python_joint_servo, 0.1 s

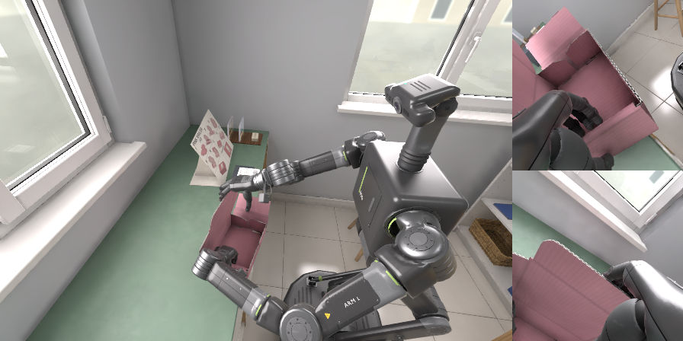R joints 60 5 -53 108 3 -114 59, 509 -7 1002, 24 -5 -97, 96 -16 25, 85, tips 15 -4 125, 21 97 126, 4 96 126, -13 97 122, -27 97 106. L joints 56 25 -54 65 90 -79 -76, 511 111 772, -1 -2 -100, 20 98 -2, 42, tips 15 -24 124, 21 -79 125, 4 -82 126, -13 -76 121, -28 -72 109. Torso joints 276. Base. Camera 378 580 1611, 8 -79 -61, -99 -13 3
right.servo_j([1.052, 0.085, -0.920, 1.887, 0.060, -1.993, 1.033])
right.gripper.move(0.085)
right.move_thumb(0.015, -0.004, 0.125)
right.move_index(0.021, 0.097, 0.126)
right.move_middle(0.004, 0.096, 0.126)
right.move_ring(-0.013, 0.097, 0.122)
right.move_little(-0.027, 0.097, 0.106)
left.servo_j([0.974, 0.437, -0.951, 1.128, 1.566, -1.381, -1.332])
left.gripper.move(0.042)
left.move_thumb(0.015, -0.024, 0.124)
left.move_index(0.021, -0.079, 0.125)
left.move_middle(0.004, -0.082, 0.126)
left.move_ring(-0.013, -0.076, 0.121)
left.move_little(-0.028, -0.072, 0.109)
torso.move(0.276)
base.move(0.000, 0.000, 0.000)

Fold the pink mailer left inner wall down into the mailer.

right.servo_j([1.051, 0.085, -0.920, 1.887, 0.060, -1.992, 1.034])
right.move_thumb(0.015, -0.004, 0.124)
right.move_middle(0.004, 0.097, 0.126)
right.move_little(-0.028, 0.097, 0.106)
left.servo_j([0.977, 0.441, -0.957, 1.132, 1.553, -1.381, -1.327])
left.gripper.move(0.039)
left.move_thumb(0.015, -0.027, 0.124)
left.move_ring(-0.013, -0.076, 0.122)
left.move_little(-0.027, -0.067, 0.109)
